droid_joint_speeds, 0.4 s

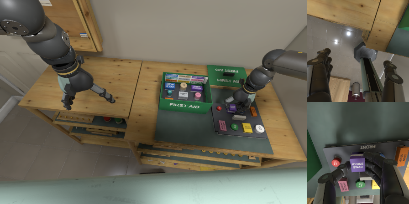R joints 92 64 -116 91 -66 1 -145, 491 -453 915, -1 0 -100, -16 -99 0, 30, tips 0 -24 144, 23 23 146, 0 24 147, -23 23 146. L joints 132 45 -120 131 -72 23 -98, 408 209 1142, 0 0 -100, 0 -100 0, 126, tips 0 76 145, 23 -74 147, 0 -74 147, -23 -74 147. Torso joints 833. Base. Camera 125 -4 1547, 55 -2 -83, -5 -100 0

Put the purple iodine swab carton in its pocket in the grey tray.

[-0.03, -0.03, -0.02, 0.00, 0.03, -0.06, -0.04, 0.88, 0.000, 0.000, 0.000, 0.000, 0.000, 0.000, 0.000, 0.000, 0.000, 0.000, 0.000, 0.000, 0.00, 0.00, 0.00, 0.00, 0.00, 0.00, 0.00, 0.00, 0.000, 0.000, 0.000, 0.000, 0.000, 0.000, 0.000, 0.000, 0.000, 0.000, 0.000, 0.000, 0.000, 0.000, 0.000, 0.000]
